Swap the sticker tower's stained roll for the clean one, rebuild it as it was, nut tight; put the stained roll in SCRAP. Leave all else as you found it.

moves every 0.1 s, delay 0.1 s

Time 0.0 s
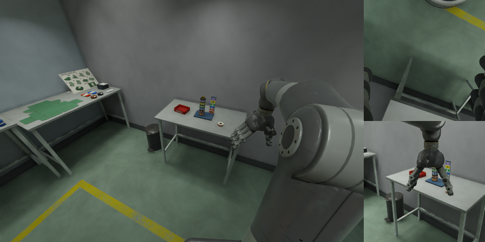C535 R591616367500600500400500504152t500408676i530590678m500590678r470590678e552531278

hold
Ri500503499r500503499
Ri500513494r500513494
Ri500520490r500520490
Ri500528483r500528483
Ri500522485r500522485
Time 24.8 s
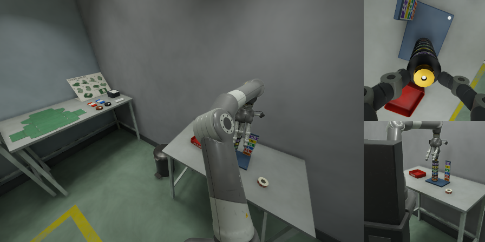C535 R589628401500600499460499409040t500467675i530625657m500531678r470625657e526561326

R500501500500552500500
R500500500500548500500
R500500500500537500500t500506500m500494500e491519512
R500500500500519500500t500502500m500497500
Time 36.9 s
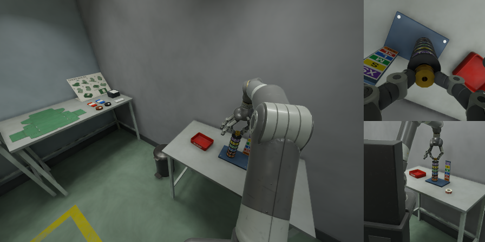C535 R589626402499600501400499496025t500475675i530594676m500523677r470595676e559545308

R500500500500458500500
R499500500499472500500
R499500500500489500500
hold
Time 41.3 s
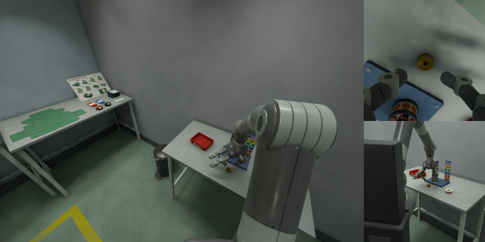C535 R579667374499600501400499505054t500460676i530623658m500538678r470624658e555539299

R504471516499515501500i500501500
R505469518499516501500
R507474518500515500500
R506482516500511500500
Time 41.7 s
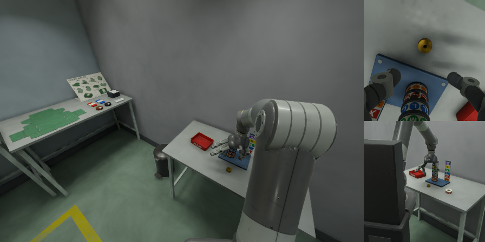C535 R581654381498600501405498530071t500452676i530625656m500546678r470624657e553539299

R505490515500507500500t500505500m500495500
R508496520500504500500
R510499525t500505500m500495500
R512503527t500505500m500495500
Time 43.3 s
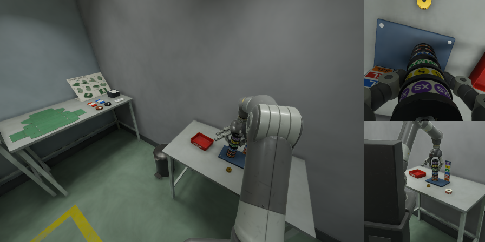C535 R589648401498600501408498539047t500463675i530616664m500533678r470616664e558548312

R500466499i500494504r500492505
R500466500m500479494r500492505
R500466500r500492505
R500466500i500497502r500492505
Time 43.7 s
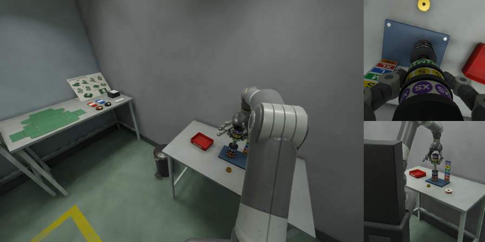C535 R589633401498600501408498539046t500463675i530608670m500533678r470606671e557546309

R501466499i500496503r500493504
R504468497
R510475492500501500500i500499500
R517483487500502500500i500502498
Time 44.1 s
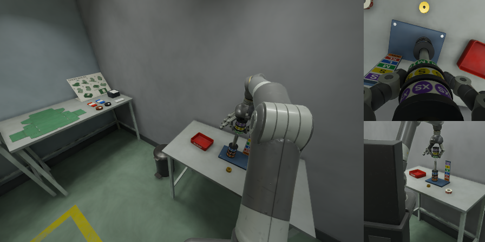C535 R590618400498600501408498539046t500463675i530605672m500533678r470599675e557544307

R525492481500503500500
R532498475500503500500
R537502471499504500500
R539507470499504500500
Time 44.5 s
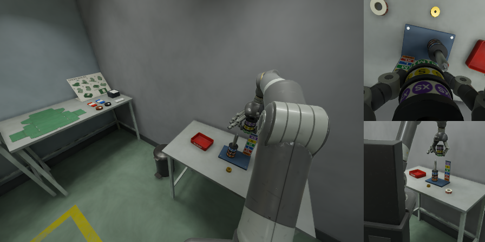C535 R600615393499600501409498542046t500463675i530601674m500533678r470599675e559542302

R537515472500504500500
R534523473500505500500
R530531476500505500500
R526537480500505500500e506502501
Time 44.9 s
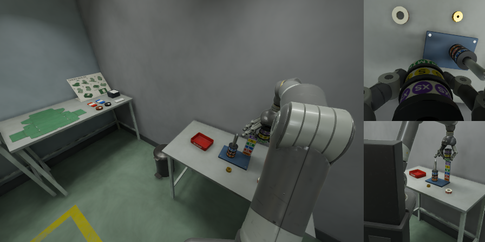C535 R617622380498600501413498549046t500463675i530601674m500533678r470599675e564540298

R523540482500505500500
R521541483500504499500
R522542483500504499500
R521542483500504500500
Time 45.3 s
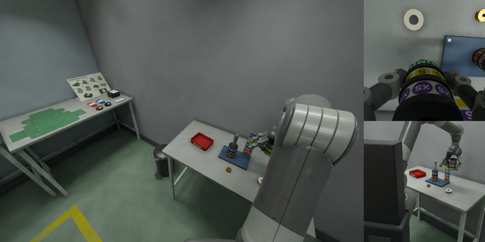C535 R628640371498600501416498555046t500463675i530601674m500533678r470599675e568542299

R521542484500504500500
R521540484500504499500
R518537485500504499500
R514534488501503500500
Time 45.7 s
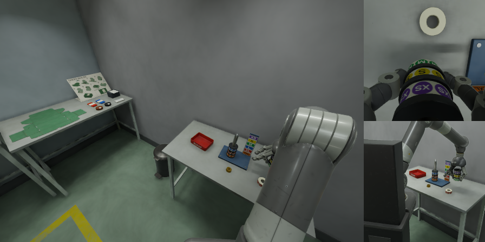C535 R638659364498600501420498560046t500463675i530601674m500533678r470599675e574547303

R510532492501502500500
R506529496
R502523499500500499500
R500516500
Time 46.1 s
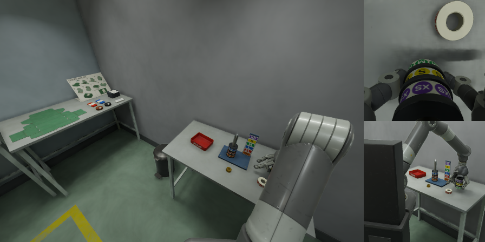C535 R643676360498600501422498563046t500463675i530601674m500533678r470599675e581553307

R499510500
R499507500t500509498i500505497m500485496r500499500
R500504500500499500500t500503499i500502499m500496499
Rt500499500i500501500m500501500r500501500
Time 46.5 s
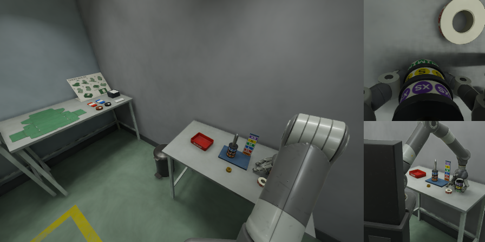C535 R643680360499600501422498563047t500463675i530602674m500534678r470598675e582554308

Rt500497500i500499500m500502500r500501500
Rt500496500m500502500
Rt500494501m500504500r500501499
Rt500487501i500511493m500511500r500513492
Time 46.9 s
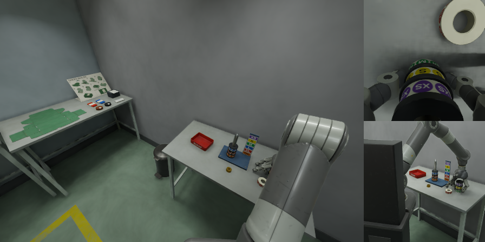C535 R643680360499600501422499562052t500462675i530601674m500537678r470599675e582554308

Rt500485501i500516489m500511500r500515490
R500497499t500485500i500519487m500507500r500516489
R500489499t500489500i500514490m500502500r500515489
R500476500t500499500i500509493
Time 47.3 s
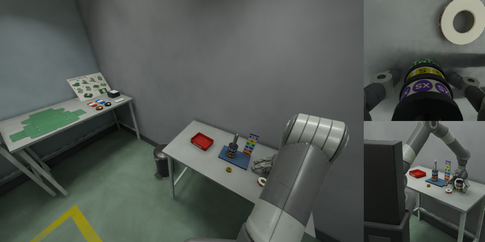C535 R642679360499600501422498562076t500448676i530618663m500547678r470614665e581553307

R500462500t500504500i500504496r500507494
R499454500t500506500i500502498
R499453500r500502498
R497459502500499500500
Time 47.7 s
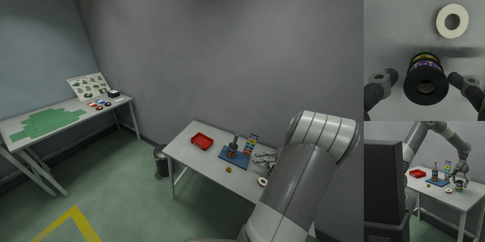C535 R642662360499600501422498562074t500450676i530624658m500547678r470623658e576546301

R491473504501498499500
R482486506503497499500
R470494510506496497500
R460499514509494495500
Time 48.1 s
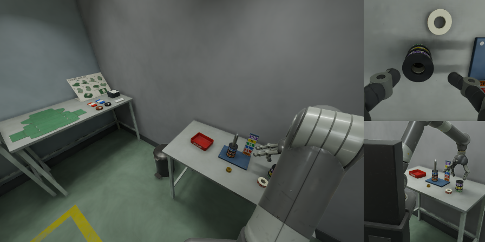C535 R637651362501600505419497559073t500451676i530624657m500547678r470625657e570541295

R453501516511492494500
R451502517512491494500
R451503517512490494500
R452505517512491494500
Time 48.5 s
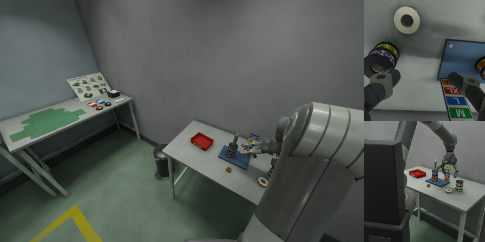C535 R619652369507598520413496550072t500451676i530624657m500547678r470625657e561535287

R452507517511492495500
R453509516510493496500
R456512516508494496500
R462513514507495497500
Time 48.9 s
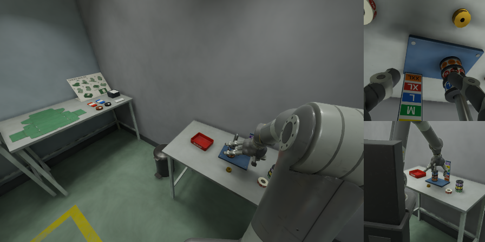C535 R597655377512592537407497538072t500451676i530624657m500547678r470625657e553532281

R472513513506495498500
R485511514505496498500
R496509521
R504508527t500505500m500495500
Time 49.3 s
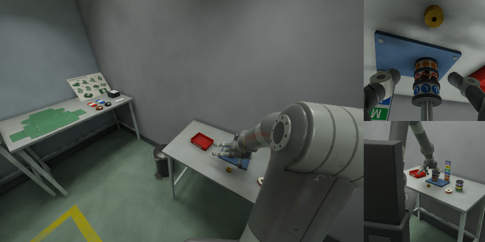C535 R584661385513587547405498531072t500451676i530624657m500547678r470625657e552533286

R508507529
R509506527t500505500m500495500
R508504523t500505500m500495500e502509520
R505503516t500505500m500495500e500507514
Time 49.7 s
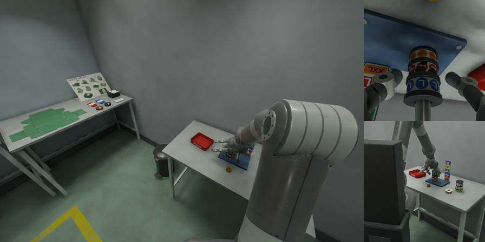C535 R588664397513588547405498531063t500455676i530624657m500542678r470625657e554538296

R502501507t500505500m500495500
R501500501t500501500m500495500
Rt500501500m500498500
Rt500506499i500497503m500490498r500496503
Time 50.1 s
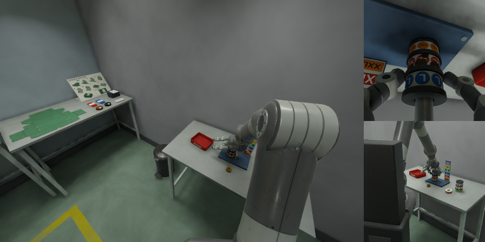C535 R589664400513587547405497530056t500459676i530624657m500538678r470625657e555539298

R500497500t500512498i500493506m500483496r500493506
R500490500t500515497m500479494r500493506
R500482500i500492506r500492506
R500474499t500515496i500492506m500479494r500492506
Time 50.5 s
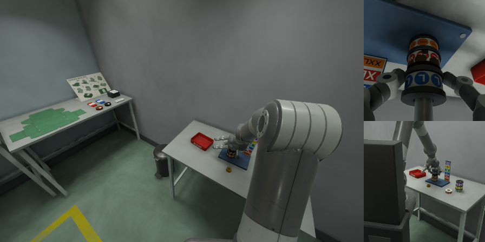C535 R589660400513587547405497530052t500460676i530617663m500536678r470617663e554537296

R500468500i500492506r500492506
R500465500i500492505r500492505
R500465500t500515497i500492505r500492505
R500465500i500492505r500492505
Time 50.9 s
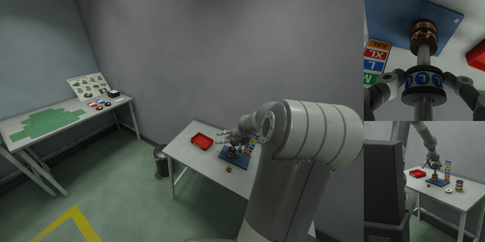C535 R589645400513587547405497530052t500461676i530607670m500536678r470607670e551534288

R501465500i500492504r500492505
R500465500i500494503r500492504
R500466500
R501467500i500496502
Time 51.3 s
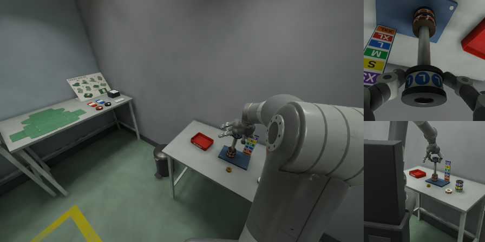C535 R589631400513587547405498530052t500461676i530600674m500536678r470599675e549532283

R502471497i500496502r500497501
R505481492500501500500
R509492485500503500500
R513505478500503500500
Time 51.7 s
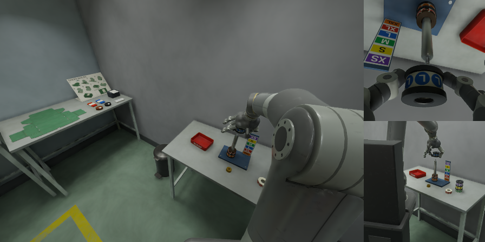C535 R591621396514587547405498532052t500461676i530596676m500536678r470595676e548530276

R516514473500504500500
R519521467500505500500
R521525463500505500500
R521528462499505500500
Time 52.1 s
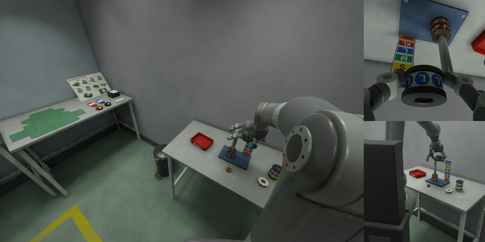C535 R599629382517587546408497539052t500461676i530596676m500536678r470595676e548529269

R521531464499505500500
R520534467500506500500
R519536468500506500500
R517538469499506500500
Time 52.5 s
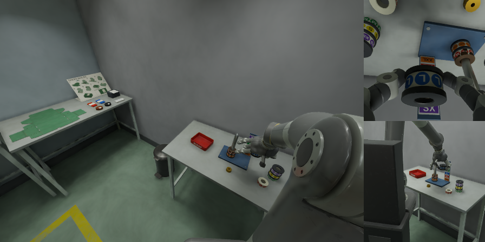C535 R608644367521587544411497546052t500461676i530596676m500536678r470595676e549529268

R517539470499506500500
R517538472500505500500
R515536474500505500500
R513530478500504499500
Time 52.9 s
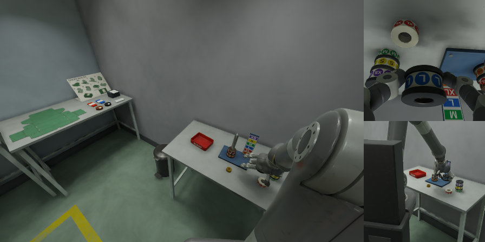C535 R616662354524587542416497554052t500461676i530596676m500536678r470595676e554530273

R510524482500503499500
R507517486500503500500
R504510492
R501505497
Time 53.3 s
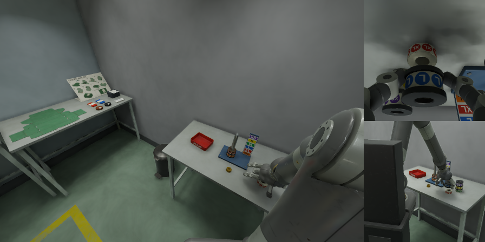C535 R619669349526587541418498557052t500461676i530596676m500536678r470595676e560531274

hold
R500500500
hold
hold
R501505502
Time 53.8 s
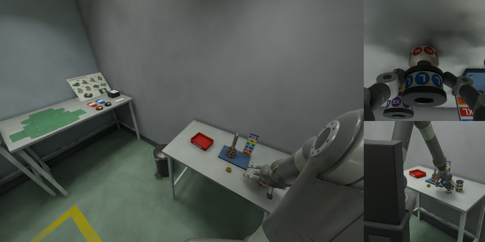C535 R619670348526587541418498557052t500461676i530596676m500536678r470595676e561532274

R503511504
R504513504
R502511503
R501509501
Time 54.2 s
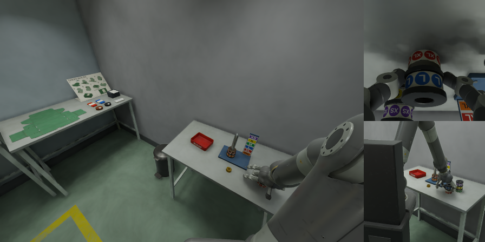C535 R620675350526587541418498557052t500461676i530596676m500536678r470595676e570534275

R500507501t500511498i500499500m500484496
Rt500504499m500494499
R500500500500499500500t500499500i500501500m500501500
Rt500498500i500501500m500502500
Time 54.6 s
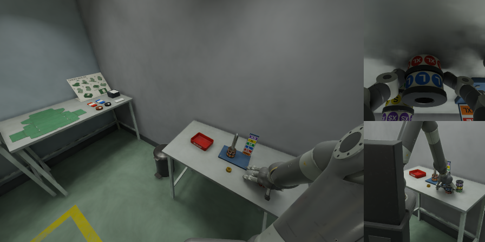C535 R621677350526587541418498557053t500460676i530595676m500537678r470595676e573535274

Rt500497500m500503500
Rt500496500m500503500
Rt500492500i500514492m500508500r500514493
Ri500517490m500507500r500520489
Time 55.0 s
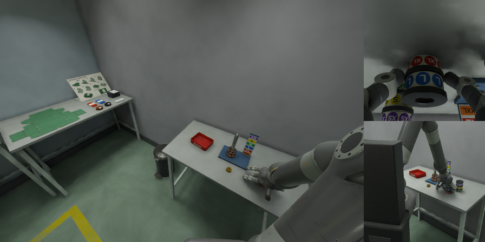C535 R621677350526587541417498556060t500457676i530596676m500541678r470595676e574535274

R500495500t500495500i500516490m500505500r500520488
R500486500i500515489r500515489
R499478500i500513490r500511491e469491501
R499474501e471492495
